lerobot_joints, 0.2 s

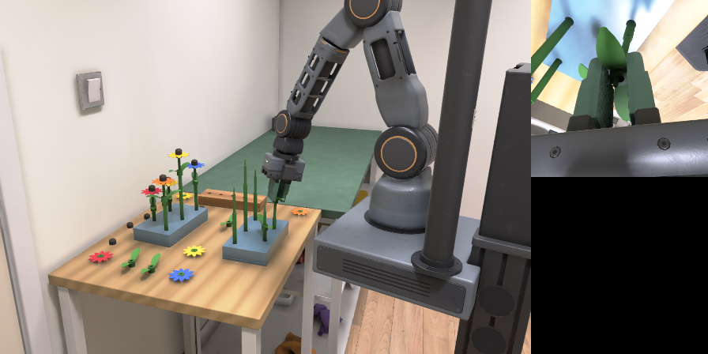R joints 2 13 140 26 22 12, 377 19 130, 13 16 -98, -60 -78 -21, 16. Torso joints 534. Base. Camera -198 960 544, 52 -80 -31, -84 -55 1
{"j1.pos": 2.2, "j2.pos": 12.6, "j3.pos": 139.6, "j4.pos": 26.0, "j5.pos": 22.4, "j6.pos": 11.7, "grip.pos": 17, "t1.pos": 534.0, "forward.pos": 0.0, "left.pos": 0.0, "turn_left.pos": 0.0}

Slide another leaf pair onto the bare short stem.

{"j1.pos": 0.7, "j2.pos": 13.7, "j3.pos": 138.0, "j4.pos": 18.9, "j5.pos": 23.8, "j6.pos": 19.9, "grip.pos": 16, "t1.pos": 534.0, "forward.pos": 0.1, "left.pos": 0.0, "turn_left.pos": 0.0}
